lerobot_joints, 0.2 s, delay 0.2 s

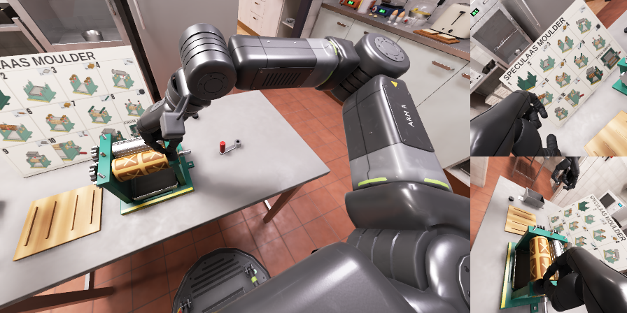R joints 114 35 -86 120 88 -62 31, 413 0 967, 0 -1 -100, 52 85 0, 0, tips 13 47 119, 19 60 124, 6 43 68, -10 40 60, -22 40 54. L joints 141 74 -113 102 94 -69 18, 512 378 1013, 0 0 -100, -98 19 0, 17, tips 17 -24 106, 17 -69 107, 6 -44 74, -10 -40 66, -21 -40 59. Torso joints 190. Base. Camera 145 -31 1264, 52 -29 -80, -40 -91 7
{"right_j1.pos": 113.6, "right_j2.pos": 35.3, "right_j3.pos": -86.4, "right_j4.pos": 119.8, "right_j5.pos": 88.1, "right_j6.pos": -62.0, "right_j7.pos": 30.9, "right_grip.pos": 0, "right_thumb_x.pos": 13.4, "right_thumb_y.pos": 46.6, "right_thumb_z.pos": 118.6, "right_index_x.pos": 18.6, "right_index_y.pos": 60.4, "right_index_z.pos": 124.0, "right_middle_x.pos": 6.3, "right_middle_y.pos": 43.3, "right_middle_z.pos": 67.9, "right_ring_x.pos": -9.9, "right_ring_y.pos": 40.3, "right_ring_z.pos": 60.1, "right_little_x.pos": -21.6, "right_little_y.pos": 40.1, "right_little_z.pos": 53.6, "left_j1.pos": 140.9, "left_j2.pos": 73.5, "left_j3.pos": -113.5, "left_j4.pos": 102.3, "left_j5.pos": 93.7, "left_j6.pos": -68.7, "left_j7.pos": 18.0, "left_grip.pos": 18, "left_thumb_x.pos": 17.3, "left_thumb_y.pos": -24.0, "left_thumb_z.pos": 106.2, "left_index_x.pos": 17.1, "left_index_y.pos": -69.2, "left_index_z.pos": 107.4, "left_middle_x.pos": 6.2, "left_middle_y.pos": -43.8, "left_middle_z.pos": 74.0, "left_ring_x.pos": -9.7, "left_ring_y.pos": -40.4, "left_ring_z.pos": 65.9, "left_little_x.pos": -21.0, "left_little_y.pos": -39.5, "left_little_z.pos": 59.2, "t1.pos": 190.2, "forward.pos": 0.0, "left.pos": 0.0, "turn_left.pos": 0.0}

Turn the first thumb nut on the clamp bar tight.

{"right_j1.pos": 114.8, "right_j2.pos": 34.9, "right_j3.pos": -84.8, "right_j4.pos": 119.0, "right_j5.pos": 90.9, "right_j6.pos": -63.6, "right_j7.pos": 30.3, "right_grip.pos": 24, "right_thumb_x.pos": 15.3, "right_thumb_y.pos": 20.7, "right_thumb_z.pos": 124.0, "right_index_x.pos": 15.2, "right_index_y.pos": 72.8, "right_index_z.pos": 125.0, "right_middle_x.pos": 6.0, "right_middle_y.pos": 43.5, "right_middle_z.pos": 74.1, "right_ring_x.pos": -10.1, "right_ring_y.pos": 40.2, "right_ring_z.pos": 65.9, "right_little_x.pos": -21.5, "right_little_y.pos": 39.4, "right_little_z.pos": 59.4, "left_j1.pos": 140.5, "left_j2.pos": 73.2, "left_j3.pos": -113.6, "left_j4.pos": 101.6, "left_j5.pos": 93.9, "left_j6.pos": -68.3, "left_j7.pos": 17.7, "left_grip.pos": 18, "left_thumb_x.pos": 17.2, "left_thumb_y.pos": -24.1, "left_thumb_z.pos": 106.1, "left_index_x.pos": 17.1, "left_index_y.pos": -69.1, "left_index_z.pos": 107.3, "left_middle_x.pos": 6.3, "left_middle_y.pos": -44.0, "left_middle_z.pos": 74.1, "left_ring_x.pos": -9.7, "left_ring_y.pos": -40.4, "left_ring_z.pos": 66.1, "left_little_x.pos": -21.5, "left_little_y.pos": -39.5, "left_little_z.pos": 58.5, "t1.pos": 190.1, "forward.pos": -0.7, "left.pos": -0.3, "turn_left.pos": 0.0}
